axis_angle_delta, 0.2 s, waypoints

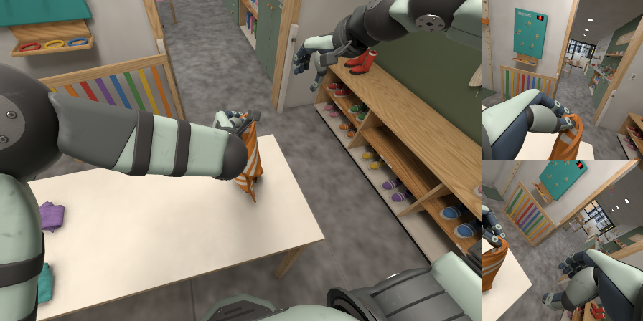R 520 -278 422, 14 3 -99, 97 18 14, 48, tips 13 9 104, 18 70 105, 4 70 105, -10 71 102. L 534 -135 323, 49 -75 -45, -84 -54 -2, 0, tips 13 -33 106, 18 -43 106, 2 -43 106, -11 -38 102. Base. Head -15 52. Camera 127 -22 693, 59 -16 -79, -26 -97 0

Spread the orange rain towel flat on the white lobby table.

right position: 0.0 0.0 0.0; gripper: 4.8; thumb: 0.0 0.0 0.0; index: 0.0 0.0 0.0; middle: 0.0 0.1 0.0; ring: 0.0 0.0 0.1
left position: 0.0 0.0 0.0; thumb: 0.4 -3.4 -1.7; index: -0.3 2.1 -1.0; middle: 0.2 1.0 -0.6; ring: 0.0 0.0 0.0
base: 0.0 0.0 0.0
